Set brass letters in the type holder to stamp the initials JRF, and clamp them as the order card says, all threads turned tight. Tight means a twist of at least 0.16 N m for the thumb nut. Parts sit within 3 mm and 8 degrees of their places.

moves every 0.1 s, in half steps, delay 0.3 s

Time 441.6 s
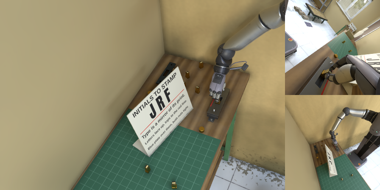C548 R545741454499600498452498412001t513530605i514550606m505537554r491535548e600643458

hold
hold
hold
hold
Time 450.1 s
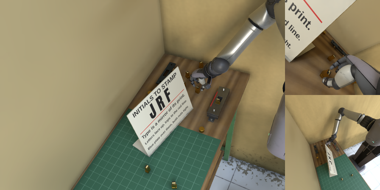C548 R526745477500600500426500567017t513519604i513559605m505537562r492534555e592644467

Rt500504500i500496500
Rt500504500i500496500
Rt500504500i500496500
Rt500504500i500496500
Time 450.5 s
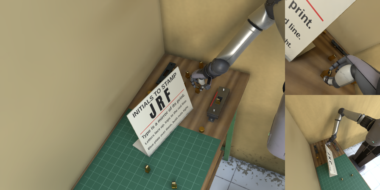C548 R526746477500600500426500567010t513523604i513555605m505537562r492534555e591644467

Rt500505500i501496500
Rt500501500i500499500
R501494499t501505498i501495498m500500499r500500499
R501478499500502500500t501507497i501493497m500500497r500500497
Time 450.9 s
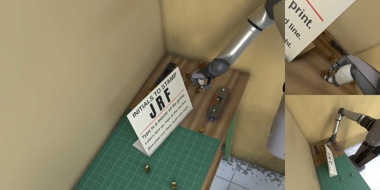C548 R526746477500600500426500567004t513527605i513551605m505537562r492534555e591644467

R501456496500504500500t500508498i501492498
R511430486500520500500m500500497
R522418474500538500500m500500497r500500498
R533428463500556500500t501508498r500500498e530472492
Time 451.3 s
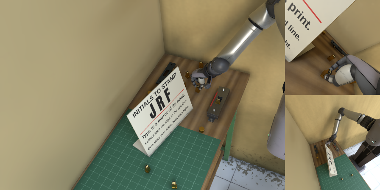C548 R526744478500600500426500568003t513528604i513549605m505537560r492534554e592643467

R540450455500568500500e514488497
R543470452501576499500m500500497r500500498e492498500
R543482452500578497500
R542492454500578497500
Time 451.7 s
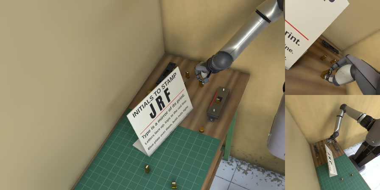C548 R530731473499600500446500584003t512528605i513549606m505537557r492534551e597636466

R540496455500578500500r499501499
R539498460500578500500
R536498463500578500500
R532498467501578499500
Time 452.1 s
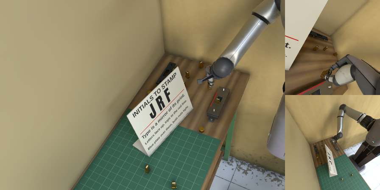C548 R538728465500600500492500600003t512528605i513549606m505537555r492534549e594636466

R528498471501576499500
R522498477500576500500
R519498483500578500500
R515500487500578500500
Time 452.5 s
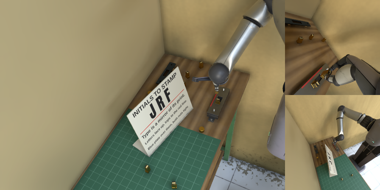C548 R545728458500600500540500592003t512528605i513549606m505537555r491535549e586637466

R511500491500578500500e499520504
R506498497500578500500e500516503
R503498503499578499500
R500498506500576500500
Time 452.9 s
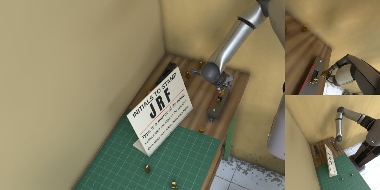C548 R548728456500600500579500562003t512528605i513549606m505537555r491535549e583639465

R497500509500576500500
R497504509500576500500
R496508510500576500500
R497516509500572500500
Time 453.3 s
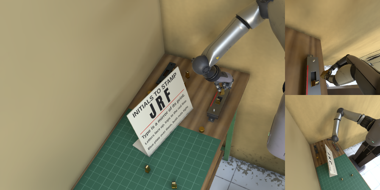C548 R549728456500600500599500517003t512528605i513549606m505537555r491535549e583642466

R497522509500566500500
R499534504500548500500
R499538501500528500500
R499528499
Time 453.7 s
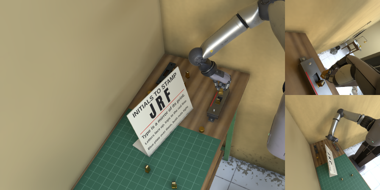C548 R548730458500600500595500470003t512528605i513549606m505537555r491535549e584644467

hold
hold
R501498499
hold
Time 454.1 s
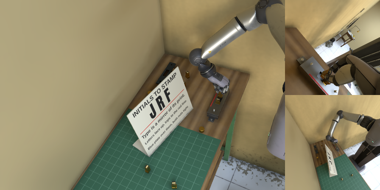C548 R548736459500600500589500454003t512528605i513549606m505537555r491535549e583648467

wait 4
R497502497503504494500
R496508499504506490500t502507498r500501499
R497510497
R497510497501502496500
R500510497
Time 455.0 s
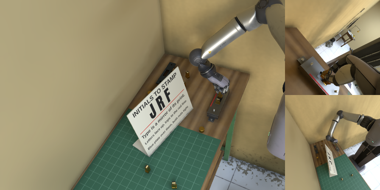C548 R548737459501600500589499454003t512528605i513549606m505537555r491535549e583648467

R500510497
R501510499
R500510500
R501510501
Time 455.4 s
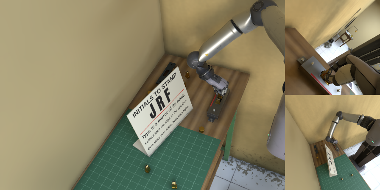C548 R548739459505600501588496452003t514528605i513549606m505537555r491536548e579649466

R501508501
hold
R501502499
hold
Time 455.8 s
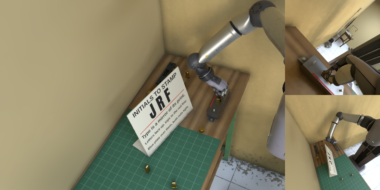C548 R548741459505600501587496452003t514528605i513549606m505537555r491536548e578650466

hold
hold
hold
hold
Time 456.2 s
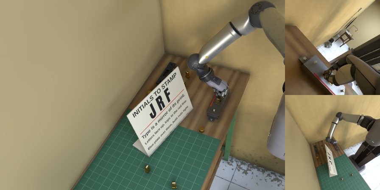C548 R548742460505600501588496452003t513528605i513549606m505537555r491536548e578651466

Rt500504499i501496499
Rt501500500i500499500
R499500499t500498500i500501500
Rt500497500i499503500
Rt500496500i499504500
Rt500493500i500509500m500500502r500499502
Rt500487500i500515500m500501503r500499504
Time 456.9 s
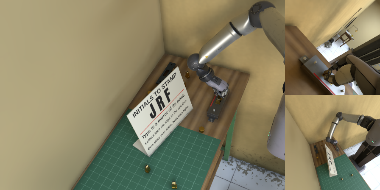C548 R548742460505600501587496452005t513526605i513551606m505537555r491536548e578651466

Rm500500504r500498505
Ri500507499m500500505r500499504
Rm500499504r500499503
Rm500499503r500500502
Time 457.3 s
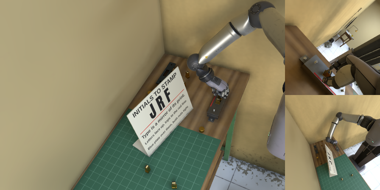C548 R548742460505600501587496452021t513516605i513563606m506538557r491535551e578651466

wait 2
R501496499
R501486499r501500501
R500474497
R500456497
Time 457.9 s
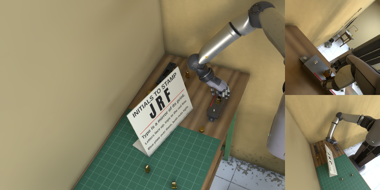C548 R548742460505600501588496452027t513511605i513567605m506536562r491534555e578651466

R500436497e531478505
R501434499
R501448499
R500472497
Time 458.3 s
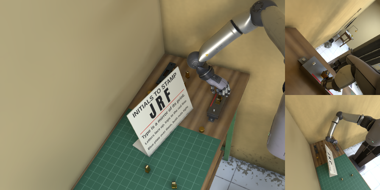C548 R548738460505600501588497452027t513511605i513567605m506536562r492534556e580649466

R500488497
hold
hold
hold
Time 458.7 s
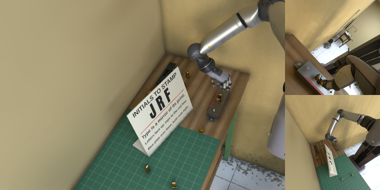C548 R548729460505600501587497452027t513511605i513567605m506536562r492534556e585645467

hold
R496498518501490504500t499504499i500497500
R491498541503478506500t500508499i501493500m500500498r500500498
R484498571502462507500t500503500i500498500m500501500r499500500
R481498595501450504500t500498500i500502500m500500501
R475498615499440501500r500500501
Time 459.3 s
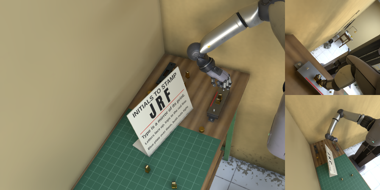C548 R548728461504600501588497453026t513512605i513566605m506536562r492534556e585645467

R473498629499434501500
R470498635500430500500
R472498636500428500500
R471498636500426500500
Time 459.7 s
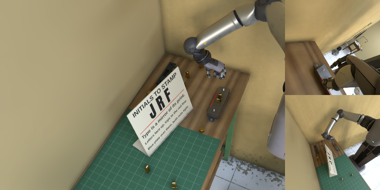C548 R544728477500600502598500480024t513514604i513565605m506536562r491534555e581645466

R473502632499430499500
R478524604500444500500
R484550571500462500500
R491560536501478501500
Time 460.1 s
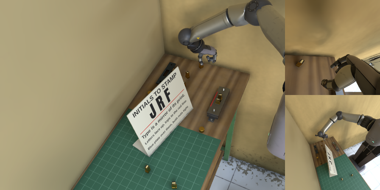C548 R539728502500600500597500524025t513513604i513566605m506536562r492534556e574647465

R496554513
R499532501
R501514499
hold
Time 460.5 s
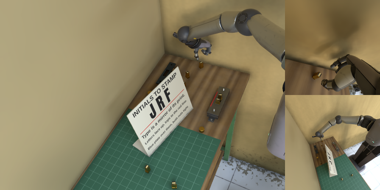C548 R536736517500600499587500549025t513513604i513566605m506536562r492534556e567656462

hold
hold
hold
hold
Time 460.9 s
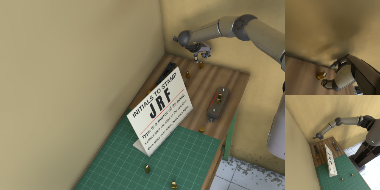C548 R536740517500600500586500551025t513513604i513566605m506536562r492534556e566659461

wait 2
R499504496500498500500t500505500i500495500
R499514496500496500500
R499524496t500505500
R500528497t500504500i500496500
R501524496t500503500i500496500
R501514499t500503500i500496500
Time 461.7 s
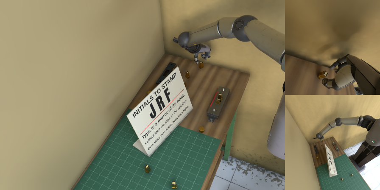C548 R535742517500600500586500552020t513517604i513561605m506536562r492534556e565660461

Rt500503500i500496500
R500500497t500504500i500496500
Rt500504500i500496500
Rt500504500i500496500
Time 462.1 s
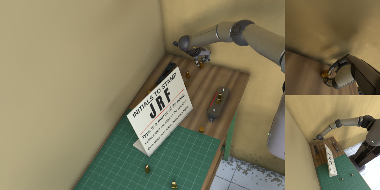C548 R536746517500600500585500552014t513520604i513557605m506536562r492534556e564663460

Rt500504500i500496500
Ri500496500
Rt499504500i500495500
Rt500504500i499500500
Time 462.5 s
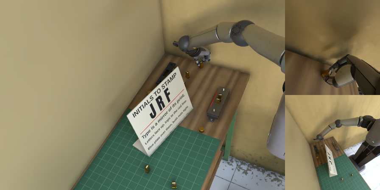C548 R535746517500600500585500552007t513525604i513552605m506536562r492534556e564664460

Rt500503499i500497499
R501494499t501506498i501493497m500500498r500500498
R501478499501498499500m500500497
R501454496501496499500t500507498i501492498r500500497
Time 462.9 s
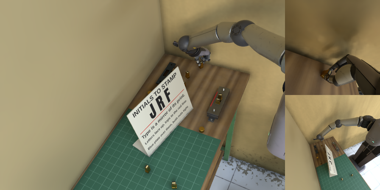C548 R535746517500600500585500552004t513527605i513551606m506536562r492534556e564663460

R503428483500484500500t501507498m500500497
R508414466500470500500i501493498m500500497r500500498
R512424447500450500500r500500498
R516446432500436500500m500500497r500500498
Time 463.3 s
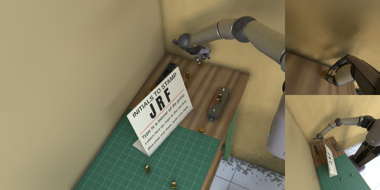C548 R535741517500600500584500554003t513527604i513549605m506536560r492534553e565660461

R514472422500426500500
R513486418499424499500m500500498r500501498
R513496418497424500500e589492505
R513498421497424500500e592506502
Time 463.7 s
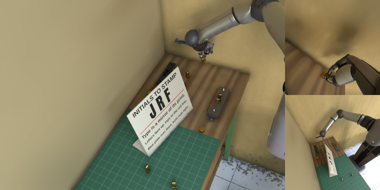C548 R538729508500600501563499578003t513527604i513549605m506537556r492534551e579644466

R513500421499424501500
R513498421500424500500
R513500421500424500500
R513500421499424499500
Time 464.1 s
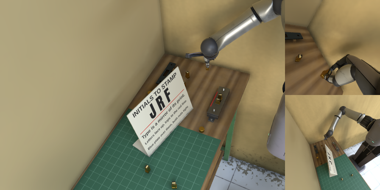C548 R540728494500600500520500598003t513527604i513549605m506537555r492535549e596641467

R510500418497422500500e629626458
R508500419499422501500e626638438
R514500425501424501500e609616427
R516500429501426501500e585572432
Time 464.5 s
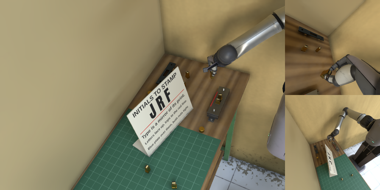C548 R543728480500600500472500596003t513527604i513549605m506537555r492535549e614648465

R514502430503430500500e561538445
R512508436500436500500e546512461
R509516450500450500500e528498477
R505522466500466500500e514498488
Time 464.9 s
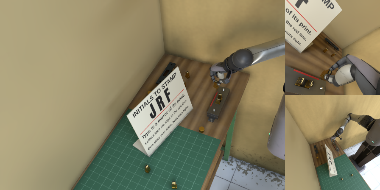C548 R545728466500600500430500572003t513527604i513549605m506537555r492535549e634669454

R501516482500482500500
hold
hold
R499500499
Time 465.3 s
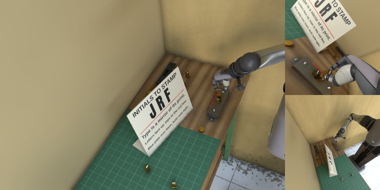C548 R546731457500600500413499549003t513527604i513549605m506537555r492535549e640670449

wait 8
R497500497
hold
hold
hold
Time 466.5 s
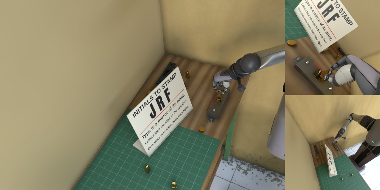C548 R546732457500600500412500547003t513527604i513549605m506537555r492535549e640670449

R499500501
R499500501500500503500
R499504501
R500506500
R500514500
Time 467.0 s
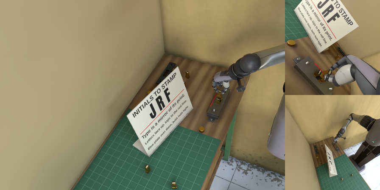C548 R546732457500600500412500547003t513527604i513549605m506537555r492535549e640670449

R499520499
R499522499
R499520499
R499516499
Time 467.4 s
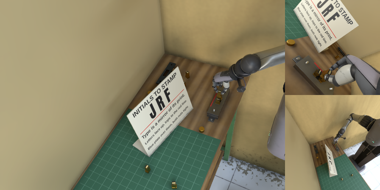C548 R546734457498600500412499547003t513527604i513549605m506537555r492535549e640670448

R499510499
hold
hold
R499500499
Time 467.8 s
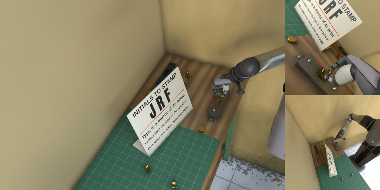C548 R546738458498600500412499547003t513527604i513549605m506537555r492535549e639671449

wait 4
R499500499
R499502499500498500500
R499506499
R500510497
R499510499
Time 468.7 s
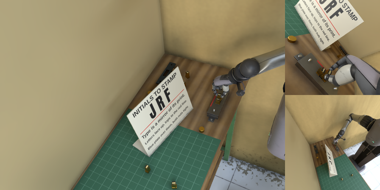C548 R546738458498600500412499547003t513527604i513549605m506537555r492535549e639671450

R499512499
R499510499
R497510497e499508499
hold
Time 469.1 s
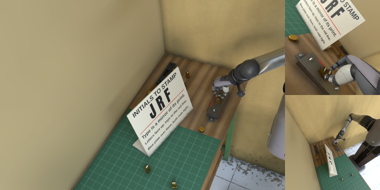C548 R546740457498600500412499547003t513527604i513549605m506537555r492535549e639671450

R499502499
hold
hold
hold
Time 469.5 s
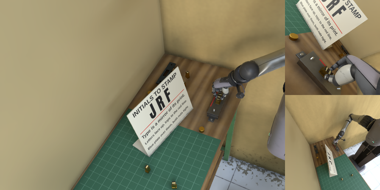C548 R546742457498600500412498547003t513527604i513549605m506537555r492535549e638671450

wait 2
Rt501504499i501497499
R499500499t500499500i500499500
Rt500498500i500501500
Rt500497500i500503500
Rt500497500i499504500
